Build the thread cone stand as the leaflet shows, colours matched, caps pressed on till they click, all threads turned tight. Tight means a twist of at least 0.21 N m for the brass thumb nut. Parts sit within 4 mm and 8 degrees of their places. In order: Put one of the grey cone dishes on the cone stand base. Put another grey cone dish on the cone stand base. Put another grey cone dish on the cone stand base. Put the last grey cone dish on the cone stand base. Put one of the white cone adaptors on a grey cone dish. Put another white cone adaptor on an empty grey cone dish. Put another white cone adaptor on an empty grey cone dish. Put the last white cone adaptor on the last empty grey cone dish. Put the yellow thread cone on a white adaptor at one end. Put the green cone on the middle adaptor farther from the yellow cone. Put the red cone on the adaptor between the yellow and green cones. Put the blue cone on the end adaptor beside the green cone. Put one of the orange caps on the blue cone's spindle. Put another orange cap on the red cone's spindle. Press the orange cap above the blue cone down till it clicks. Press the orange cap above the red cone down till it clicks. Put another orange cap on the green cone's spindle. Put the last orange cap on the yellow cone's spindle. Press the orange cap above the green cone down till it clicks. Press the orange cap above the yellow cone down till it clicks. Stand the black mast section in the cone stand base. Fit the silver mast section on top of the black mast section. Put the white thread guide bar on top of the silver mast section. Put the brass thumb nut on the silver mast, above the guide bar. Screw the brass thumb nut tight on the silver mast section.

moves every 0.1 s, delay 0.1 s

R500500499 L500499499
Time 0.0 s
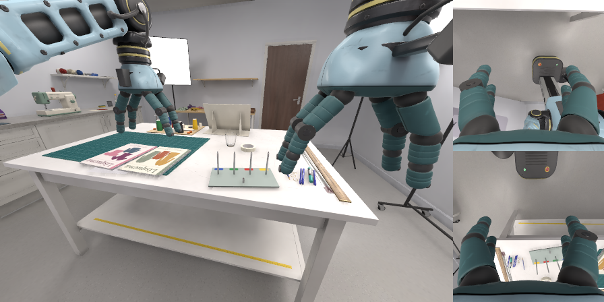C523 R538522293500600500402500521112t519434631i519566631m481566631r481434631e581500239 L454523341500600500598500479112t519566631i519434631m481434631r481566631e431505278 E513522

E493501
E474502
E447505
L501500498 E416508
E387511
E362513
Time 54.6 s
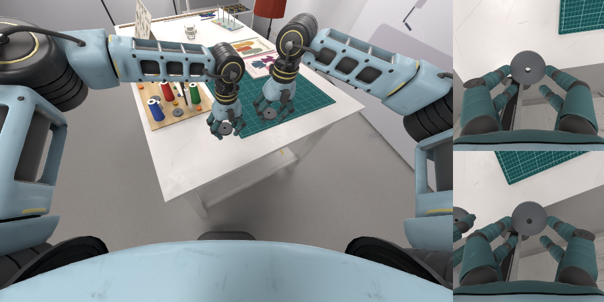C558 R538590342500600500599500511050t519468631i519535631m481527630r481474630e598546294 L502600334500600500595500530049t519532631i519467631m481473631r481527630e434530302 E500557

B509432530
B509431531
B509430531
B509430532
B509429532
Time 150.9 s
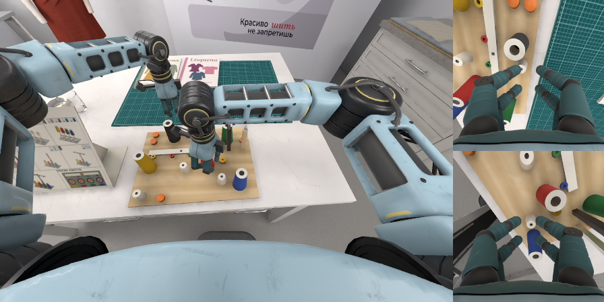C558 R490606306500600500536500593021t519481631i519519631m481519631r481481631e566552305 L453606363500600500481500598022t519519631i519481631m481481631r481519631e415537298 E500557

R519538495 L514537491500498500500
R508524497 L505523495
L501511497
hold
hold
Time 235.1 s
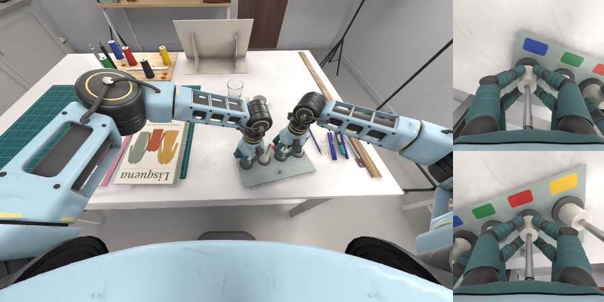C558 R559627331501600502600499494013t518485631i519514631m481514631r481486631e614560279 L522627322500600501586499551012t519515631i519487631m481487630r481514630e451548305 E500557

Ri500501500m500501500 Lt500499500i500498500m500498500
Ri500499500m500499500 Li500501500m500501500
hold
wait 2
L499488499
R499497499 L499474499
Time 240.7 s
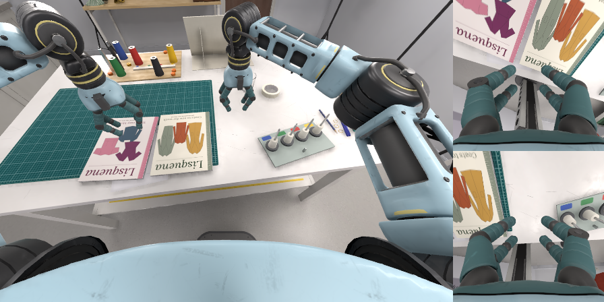C558 R511589355500600500600500508038t519473631i519527631m481527631r481473631e570544306 L431582325500600500589500546038t518527631i519473631m481473631r481527631e384538266 E500557

B479553481
B478555480
B477557479
B476559478
B475561477
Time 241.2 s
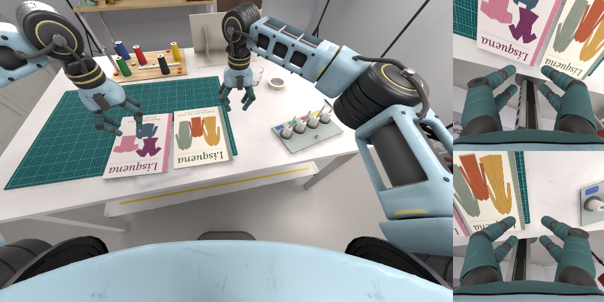C558 R511589355500600500600500508038t519473631i519527631m481527631r481473631e570544307 L431582325500600500589500546038t518527631i519473631m481473631r481527631e385538266 E500557

B475562477
B474564477
B474565476
B474566475
B473567475
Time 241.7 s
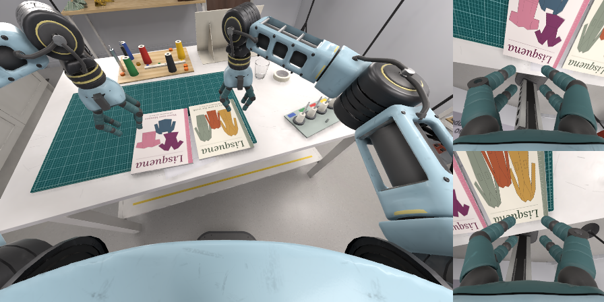C558 R511589355500600500600500508038t519473631i519527631m481527631r481473631e568544305 L431582325500600500589500546038t518527631i519473631m481473631r481527631e382538266 E500557

B472568475
B472569475
B473570475
B472570474
B472570474
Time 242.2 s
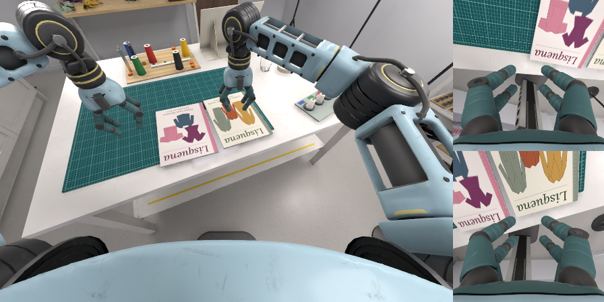C558 R511589355500600500600500508038t519473631i519527631m481527631r481473631e571544307 L431582325500600500589500546038t518527631i519473631m481473631r481527631e386538266 E500557

B472570474
B472570474
B472570474
B472570475
B472569475
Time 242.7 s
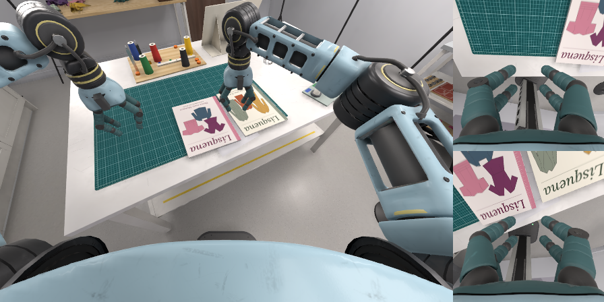C558 R511589355500600500600500508038t519473631i519527631m481527631r481473631e568544305 L431582325500600500589500546038t518527631i519473631m481473631r481527631e382538266 E500557

B473568475
B473567475
B474566475
B474565476
B474564477
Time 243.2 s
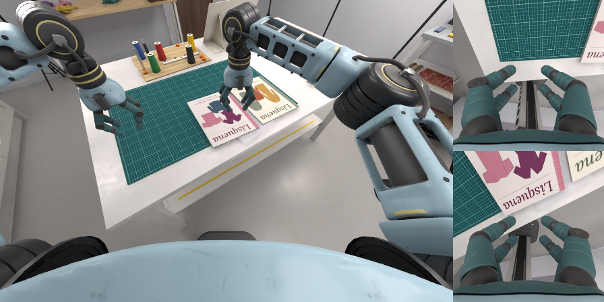C558 R511589355500600500600500508038t519473631i519527631m481527631r481473631e571544307 L431582325500600500589500546038t518527631i519473631m481473631r481527631e386538266 E500557

B475563477
B476561477
B476559478
B476557479
L502499499 B478555480
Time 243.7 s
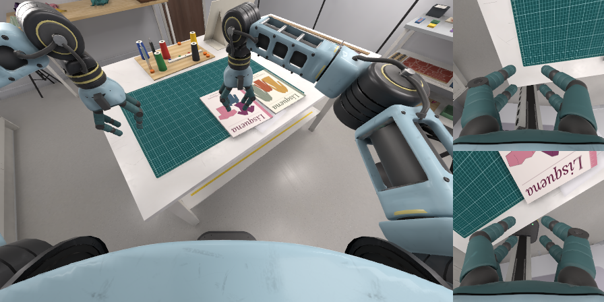C558 R511589355500600500600500508038t519473631i519527631m481527631r481473631e571544307 L431582325500600500589500546038t518527631i519473631m481473631r481527631e386538266 E500557

B479553481
B479550481
B480548482
B481546483
B483543484
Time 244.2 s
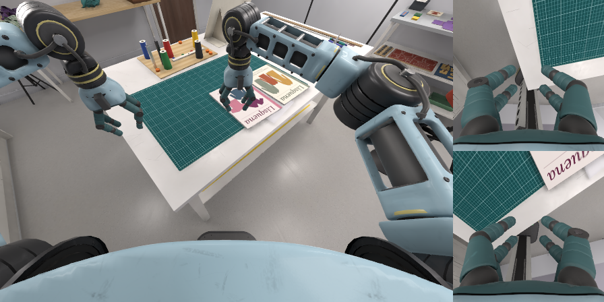C558 R511589355500600500600500508038t519473631i519527631m481527631r481473631e570544306 L431582325500600500589500546038t518527631i519473631m481473631r481527631e385538266 E500557

B484540485
B485538486
B485535487
B486532488
B488529489
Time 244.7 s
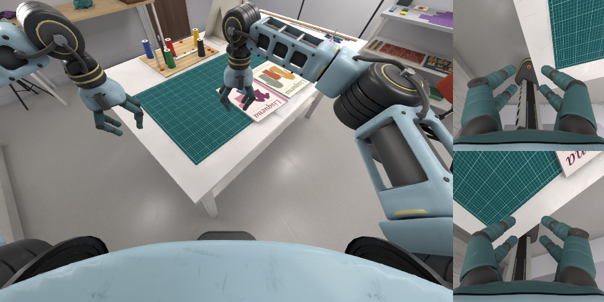C558 R511589355501600500600500508038t519473631i519527631m481527631r481473631e570544306 L431582325501600500589500546038t518527631i519473631m481473631r481527631e384537266 E500557

B490526491
B491522492
B492519493
B493516494
B494513495
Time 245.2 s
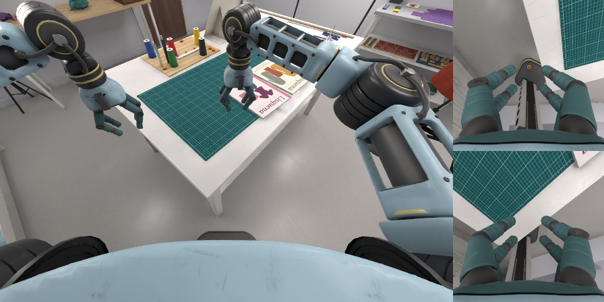C558 R511589355500600500600500508038t519473631i519527631m481527631r481473631e569544305 L431582325500600500589500546038t518527631i519473631m481473631r481527631e384537266 E500557

B495510496
B497507497
hold
B500502500
B501503499
